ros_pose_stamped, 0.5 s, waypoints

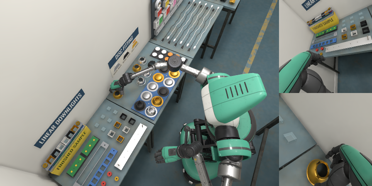R 763 -285 37, 0 -1 -100, 99 -16 0, 49, tips 15 3 125, 15 90 125, 6 44 74, -10 40 66, -22 39 59. L 413 220 237, 0 0 -100, -100 0 0, 96, tips 15 12 123, 21 -106 124, 4 -106 125, -13 -107 122, -28 -104 102. Base. Camera 488 451 1318, 7 -49 -87, -100 -2 -7
right_pose: {position: {x: 0.7626, y: -0.2851, z: 0.0367}, orientation: {x: 0.762, y: 0.647, z: -0.005, w: 0.002}}
right_gripper: {position: 0.0486}
right_thumb: {thumb_x: 0.0153, thumb_y: 0.0033, thumb_z: 0.1247}
right_index: {index_x: 0.0150, index_y: 0.0901, index_z: 0.1255}
right_middle: {middle_x: 0.0064, middle_y: 0.0436, middle_z: 0.0744}
right_ring: {ring_x: -0.0096, ring_y: 0.0405, ring_z: 0.0657}
right_little: {little_x: -0.0215, little_y: 0.0387, little_z: 0.0593}
left_pose: {position: {x: 0.4131, y: 0.2197, z: 0.2373}, orientation: {x: 0.707, y: -0.707, z: 0.000, w: 0.001}}
left_gripper: {position: 0.0960}
left_thumb: {thumb_x: 0.0151, thumb_y: 0.0120, thumb_z: 0.1231}
left_index: {index_x: 0.0211, index_y: -0.1057, index_z: 0.1242}
left_middle: {middle_x: 0.0040, middle_y: -0.1062, middle_z: 0.1253}
left_ring: {ring_x: -0.0125, ring_y: -0.1069, ring_z: 0.1215}
left_little: {little_x: -0.0281, little_y: -0.1044, little_z: 0.1022}
base: {forward: 0.0000, left: 0.0000, turn_left: 0.000}

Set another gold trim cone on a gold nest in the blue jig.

right_pose: {position: {x: 0.7623, y: -0.2846, z: 0.0155}, orientation: {x: 0.762, y: 0.647, z: -0.005, w: 0.002}}
right_gripper: {position: 0.0400}
right_thumb: {thumb_x: 0.0153, thumb_y: 0.0072, thumb_z: 0.1247}
right_index: {index_x: 0.0150, index_y: 0.0833, index_z: 0.1255}
right_middle: {middle_x: 0.0064, middle_y: 0.0436, middle_z: 0.0743}
right_ring: {ring_x: -0.0098, ring_y: 0.0404, ring_z: 0.0656}
right_little: {little_x: -0.0206, little_y: 0.0388, little_z: 0.0594}
left_pose: {position: {x: 0.4129, y: 0.2198, z: 0.2374}, orientation: {x: 0.707, y: -0.707, z: 0.000, w: 0.000}}
